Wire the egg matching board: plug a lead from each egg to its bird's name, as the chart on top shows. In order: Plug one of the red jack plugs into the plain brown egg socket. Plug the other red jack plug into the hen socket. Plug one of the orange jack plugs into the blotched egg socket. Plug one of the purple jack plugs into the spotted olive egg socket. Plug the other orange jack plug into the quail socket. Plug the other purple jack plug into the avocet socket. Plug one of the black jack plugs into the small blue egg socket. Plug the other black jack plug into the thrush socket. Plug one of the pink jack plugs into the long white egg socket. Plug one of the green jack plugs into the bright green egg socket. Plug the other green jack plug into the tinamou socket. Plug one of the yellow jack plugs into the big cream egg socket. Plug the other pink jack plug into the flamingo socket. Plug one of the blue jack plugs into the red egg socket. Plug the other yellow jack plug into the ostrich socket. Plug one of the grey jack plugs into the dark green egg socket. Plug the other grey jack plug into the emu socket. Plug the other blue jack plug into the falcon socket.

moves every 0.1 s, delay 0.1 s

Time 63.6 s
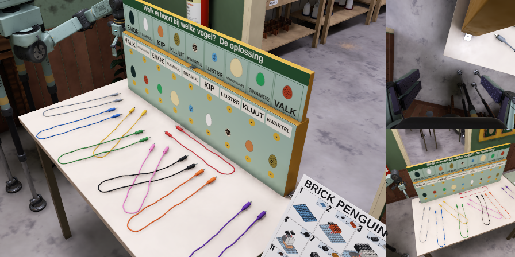C536 R419698692500600500443500418120e360677748

hold
R500497500
R500490500e500490500
R500482500e500482500
R500478500e500478500
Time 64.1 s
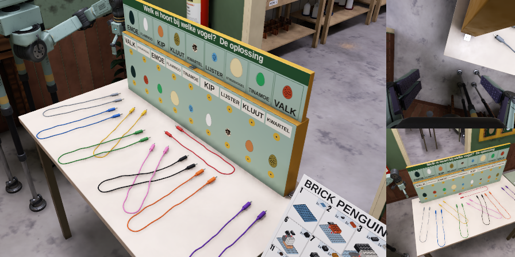C536 R419695692500600500443500418120e360675748

R500481500e500481500
R500487500e500486500
hold
hold
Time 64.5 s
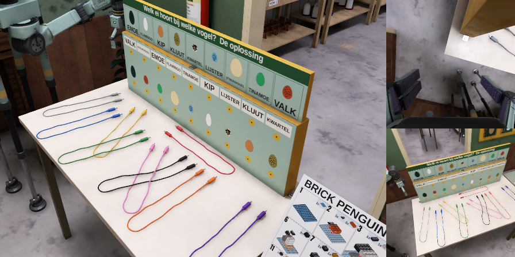C536 R419688692500600500443500418120e360667748

hold
R500499500
hold
hold
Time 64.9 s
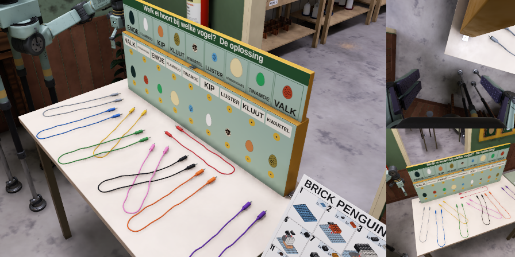C536 R419688692500600500443500418120e360667748

B500498502
B500495504
B500492506
B499489509
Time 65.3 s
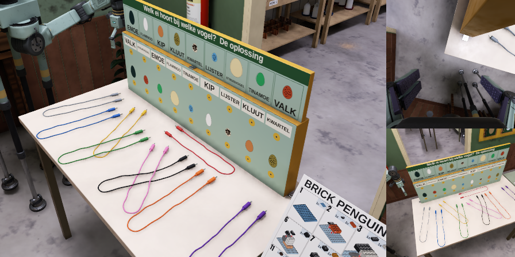C536 R418688692500600500444500417120e359667748

B499486511
B499483513
B500480516
B499478518
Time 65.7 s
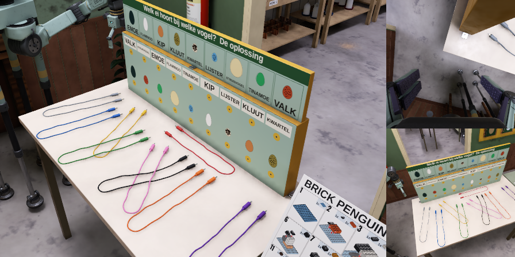C536 R415688693500600500446500416120e355667746

B499475520
B499473522
B499470524
B499468526
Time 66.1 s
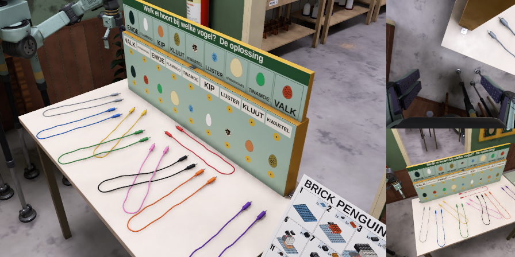C536 R409688693500600500452500412120e346667743

B499466528
B499464529
B499462530
B500460532
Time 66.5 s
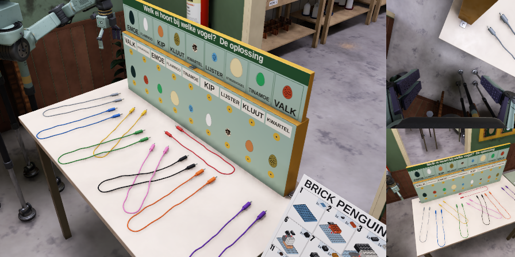C536 R401688693500600500459500409120e334667738

B500458534
B499457535
B499456536
B499456536
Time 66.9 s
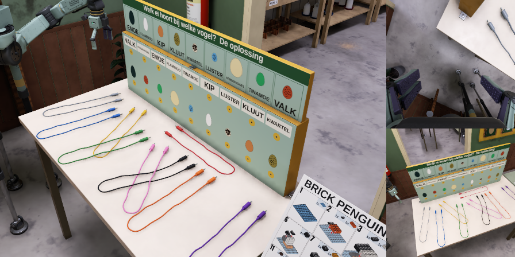C536 R391688692500600500469500405120e321667730

B499455537
B499453538
B499452539
B499451539
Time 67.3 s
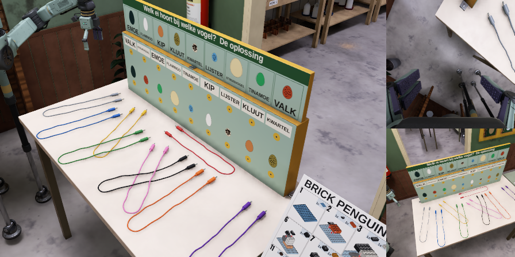C536 R381688689500600500479500402120e307667720

B499452538
B500453538
B500454537
B499454538
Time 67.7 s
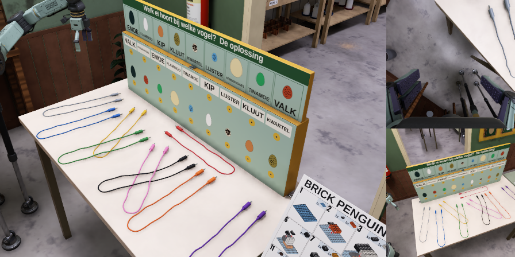C536 R371688686500600500489500401120e293667708

B499454537
B499455536
B499456535
B499457535
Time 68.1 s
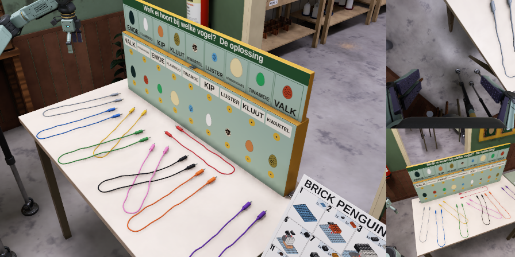C536 R361688681500600500501500400120e282667695

B499458534
B499460533
B499462531
B499463529
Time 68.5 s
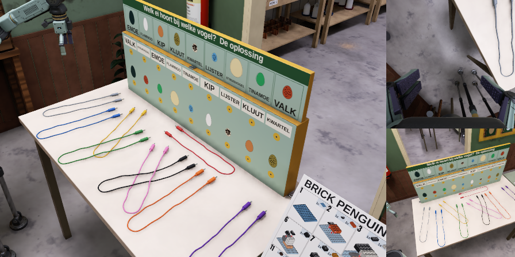C536 R352688676500600500511500401120e273667682

B499466527
B499468526
B499470525
B499472523
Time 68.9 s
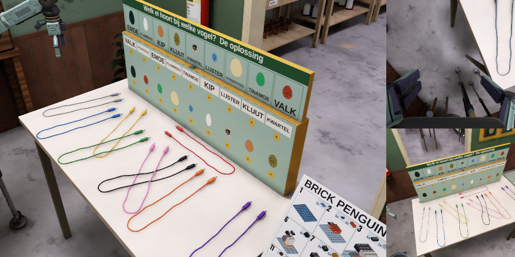C536 R346688672500600500519500402120e266667670

B500474521
B500477518
B499480516
B499484513
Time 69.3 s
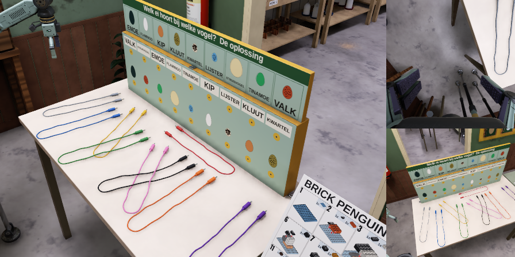C536 R342688668500600500524500403120e262667661

B499486512
B500488509
B500491507
B500495504
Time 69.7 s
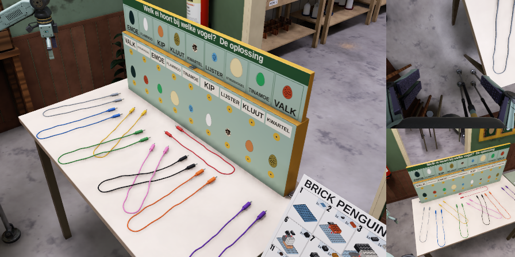C536 R340688666500600500528500404120e259667656

hold
hold
hold
hold
hold
